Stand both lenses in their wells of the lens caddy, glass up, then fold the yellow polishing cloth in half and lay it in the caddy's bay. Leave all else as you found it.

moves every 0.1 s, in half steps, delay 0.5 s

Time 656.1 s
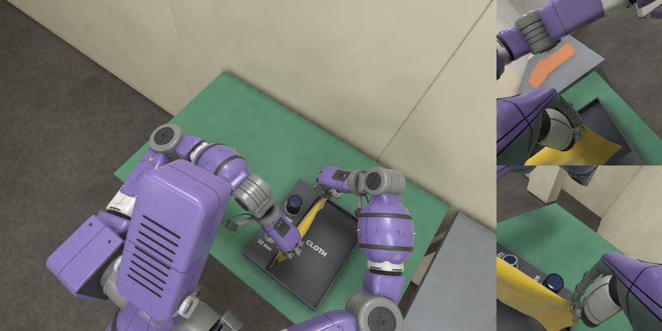C563 R554718339500600500422500563000t517543622i521556624m504543624r488547621e564689257 L519719301500600500422500562000t516442619i520431625m504430624r487433621e447689364

R533546474e508518470 L526556481
R558548456e511516459 L546554464
R565546449e510516457 L558546456
R559542455 L558540453
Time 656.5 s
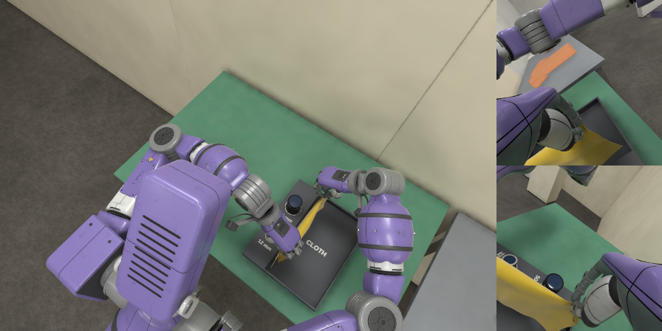C563 R554719339500600500422500563000t517543622i521556624m504543624r488547621e564689257 L519721301500600500422500562000t516442619i520431625m504430624r487433621e446690364

R550540462 L559540455
R543546466 L558544456
R536548470 L552544461e546518460
R530550476 L538542469e532512470
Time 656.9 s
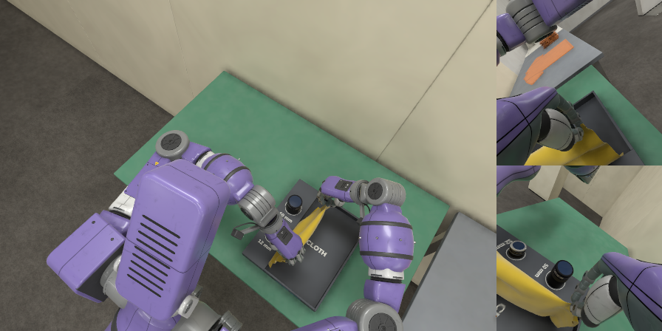C563 R560729334500600500422500563000t517543622i521556624m504543624r488547621e566693252 L524732298500600500422500562000t516442619i520431625m504430624r487433621e450696362

R524550482 L528540477e523518475
R519546485 L522538483
R516536488 L518532487
R509522492 L509518492
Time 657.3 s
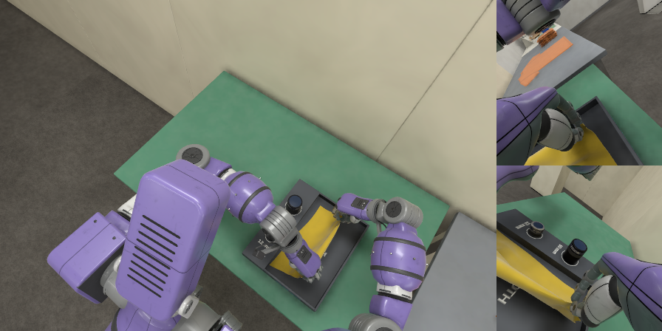C563 R571738326500600500422500563000t517543622i521556624m504543624r488547621e567697246 L536741288499600500422499562000t516442619i520431625m504430624r487433621e463701353

R502506499
hold
L500500500
Rm501497498
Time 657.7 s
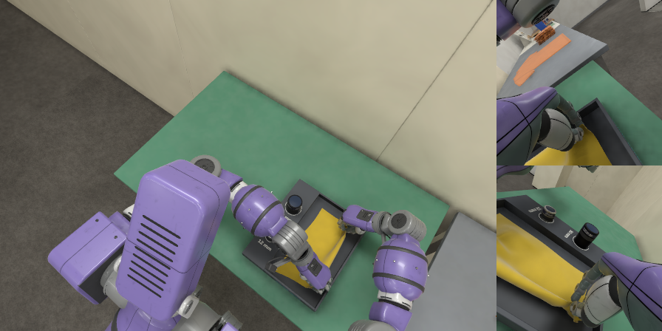C563 R577749321500600500422500562000t517543622i521556624m504543624r488547621e567701243 L543750283499600500422499562000t516442619i520431625m504430624r487433621e469705347

Rt499506498i499494498m500503500r500505501 Lt500503501i500508499
Rt498494501i500503500m500513501r500511501 Lt500518505i500505500m500503501
Rt498485503i500509501m500517502r500516501 Lt499528506i500503501r500501500
Rt498483503i500510501m501520501r500510499 Lt499527504
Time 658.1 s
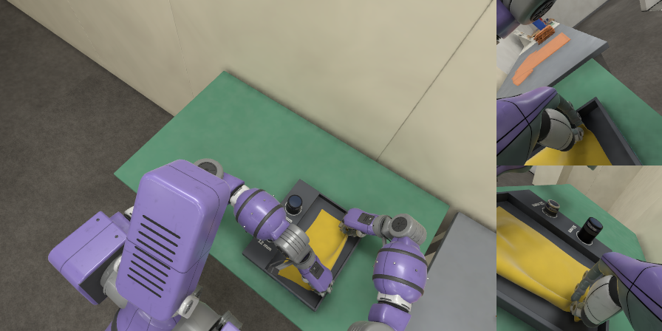C563 R578752320500600500422500563000t517543622i521556624m504543624r488547621e566703243 L544752282500600500422500562000t516442619i520431625m504430624r487433621e469706346

Rt499489502i500507501r500509499 Lt499515501
Rm500506500
Li500500499
R500496500 L500496500
R502478499 L502478499
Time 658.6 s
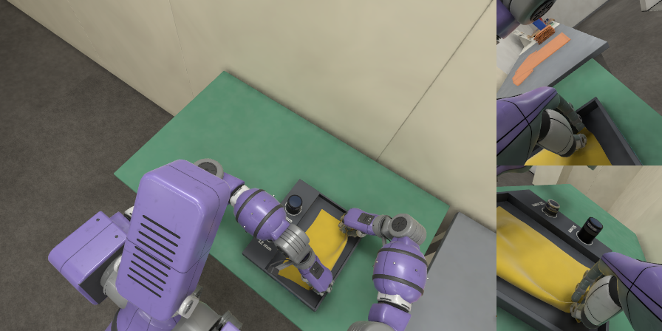C563 R578752320500600500422500563005t516538623i521560625m504555625r487558622e566703243 L544752281500600500422500562010t516458623i521435625m504433625r487433621e470706346

R503458498 L503458498
R503442498 L503442498e508446502
R502436496 L502436496e508434502
R502430496 L501432497e504436502
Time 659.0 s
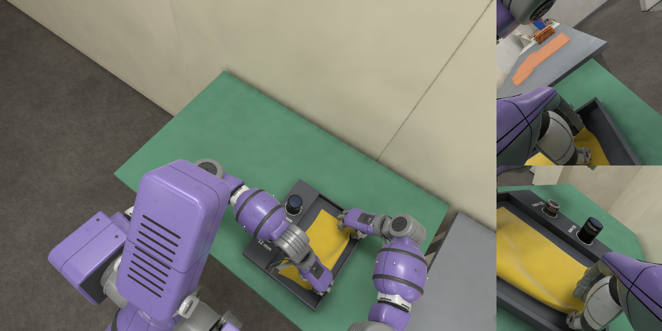C563 R578752320500600500422500563025t515527625i521566626m504567625r487566621e566703243 L544752281500600500422500562024t515473624i521434626m504433625r487434621e470706346

R505430497 L497432502500498500500e499434503
R507430496500504500500 L485430513500494500500e486440512
R509434492500510500500 L468432525498490501500e469452527
R513448490500514500500e502472487 L449444540498486501500e451462539
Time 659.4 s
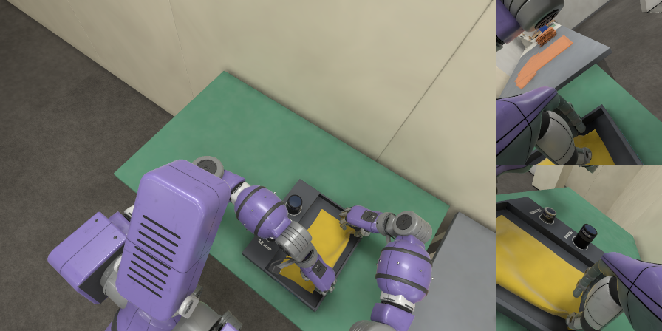C563 R578744320500600500422500563025t515527625i521566626m504567625r487566621e567699243 L545744281500600500422500562024t515473624i521434625m504433625r487434621e471700346

R513460490500516500500 L433460552501484502500
R513470490500520500500 L424472557500482500500
R515480489500520500500 L420480562500480500500e417498552
R515482489500520500500 L418480563501478502500
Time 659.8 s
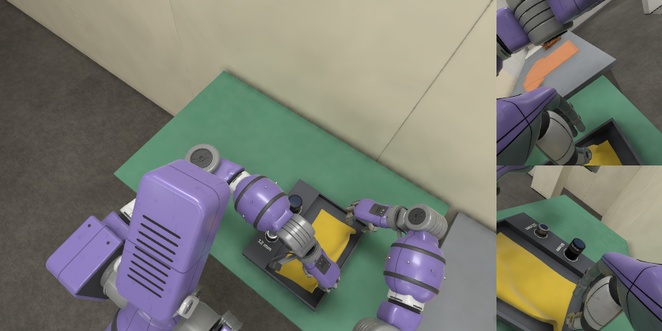C563 R579728319500600500423500563025t515527625i521566626m504567625r487566621e567693243 L544729282500600501420500561024t515473624i521434625m504433625r487434621e470686347

R515482489500522500500 L417482564499478503500
R515480489500520500500 L418482563499480503500
R515480489500520500500 L419482564501480502500
R515482489500520500500e502496487 L420482562501480502500e396492520
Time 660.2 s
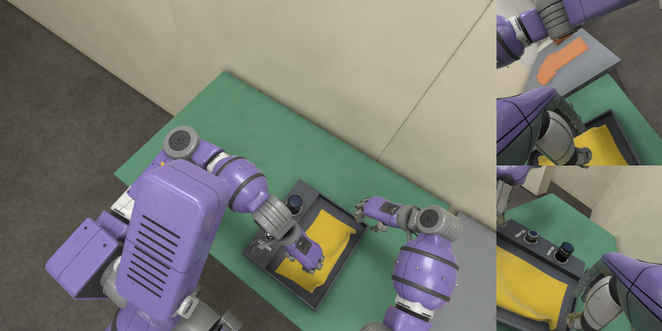C563 R582719317500600500431500573025t515527625i521566626m504567625r487566621e568689240 L530720292500600500414500551024t515473624i521434625m504433625r487434621e457680357

R514482488500520500500e501492481 L418482563501478502500e391494514
R514482488500520500500 L418480563501478502500e390498505
R514480488500520500500 L418480563499480503500e388502497
R513480490500520500500 L422482561498480501500e389502487
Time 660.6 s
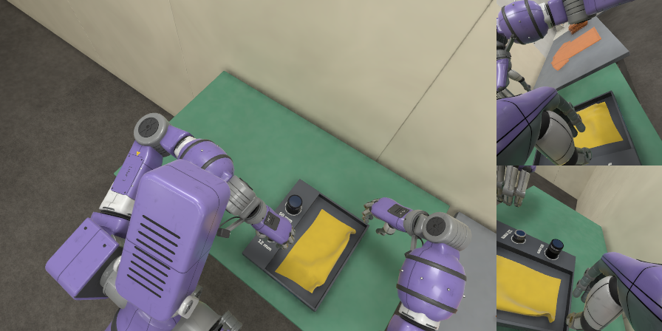C563 R585715314500600500443500582025t515527625i521566626m504567625r487566621e568687236 L512715306500600500407500536024t515473624i521434625m504433625r487434621e436679367

R513484490500518500500 L431484556501482502500
R509488492500514500500 L444486543501486502500
R509490495500510500500 L459490533501490502500
R505496497500506500500 L478496517
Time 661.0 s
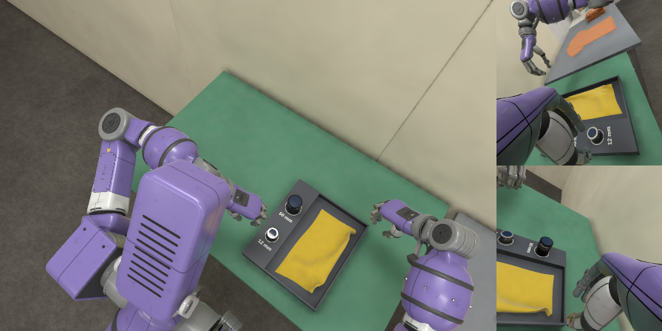C563 R588711312500600500456500590025t515527625i521566626m504567625r487566621e568686232 L495711320500600501402500521024t515473624i521434625m504433625r487434621e413679370

L494500506498498501500
hold
R500500500
hold
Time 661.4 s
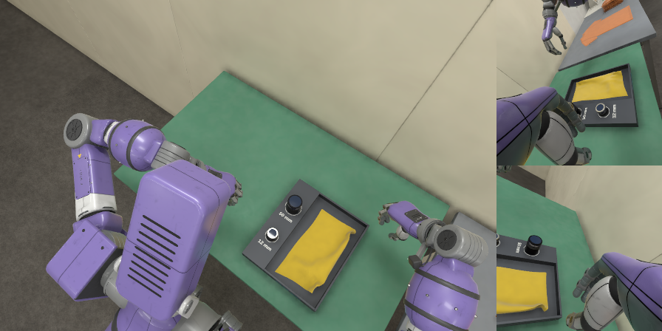C563 R591707310500600500469500595025t515527625i521566626m504567625r487566621e567685229 L480707331500600500400500508024t515473624i521434625m504433625r487434621e392680367

hold
hold
hold
hold
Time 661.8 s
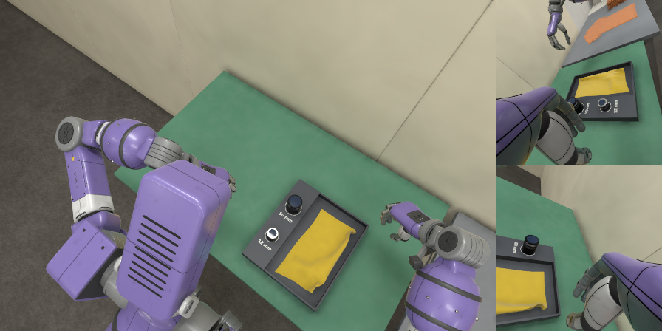C563 R591707309500600500471500596025t515527625i521566626m504567625r487566621e567684228 L477707334500600500400500505024t515473624i521434625m504433625r487434621e388680366

hold
hold
hold
hold
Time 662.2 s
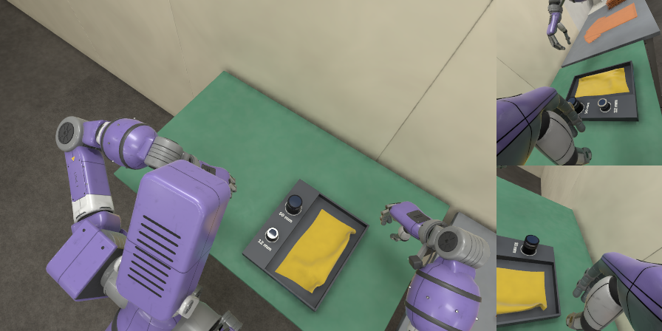C563 R591707309500600500471500596025t515527625i521566626m504567625r487566621e567684228 L477707334500600500400500505024t515473624i521434625m504433625r487434621e388680366

hold
hold
hold
hold
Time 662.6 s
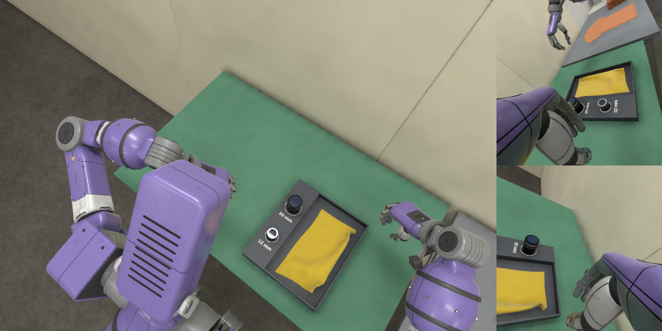C563 R591707309500600500471500596025t515527625i521566626m504567625r487566621e567684228 L477707334500600500400500505024t515473624i521434625m504433625r487434621e388680366

done
